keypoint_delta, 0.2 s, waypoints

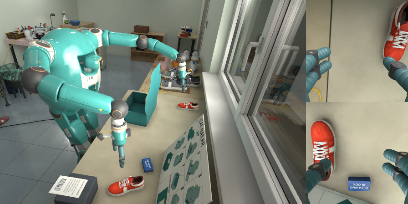R -105 603 582, -1 100 1, -33 -1 94, 80, tips 0 -49 146, 12 48 147, -12 48 147. L 270 600 1294, 21 98 -2, -11 1 -99, 80, tips 0 49 145, 12 -48 147, -12 -48 147. Base. Camera 1476, 3 49 87, 100 -6 0

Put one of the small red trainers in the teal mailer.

R502503497501500496498499504t500500500i500500500m500500500 L502501496499500497500499506t500501500i500500500m500500500 B525482484
